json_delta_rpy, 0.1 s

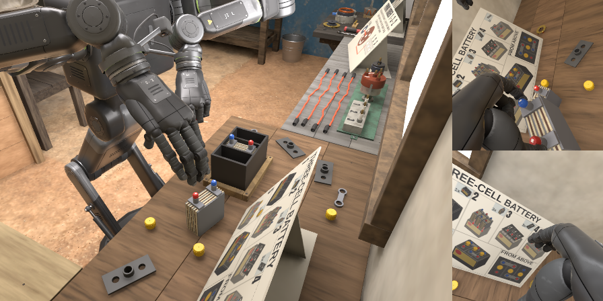R 472 -290 339, 0 0 -100, 100 0 0, 96, tips 15 -12 123, 21 106 124, 4 106 125, -13 107 122, -28 104 102. L 322 -95 228, 0 0 -100, -71 70 0, 46, tips 14 -6 125, 13 -87 125, 6 -45 63, -10 -43 56, -22 -42 51. Base. Camera 780 -587 671, -46 65 -61, 81 58 2

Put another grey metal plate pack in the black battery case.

{"left": {"position": {"x": 4.3, "y": 6.9, "z": 5.1}, "rotation": {"roll": -0.2, "pitch": 0.0, "yaw": 4.0}, "grip": 0.32}}
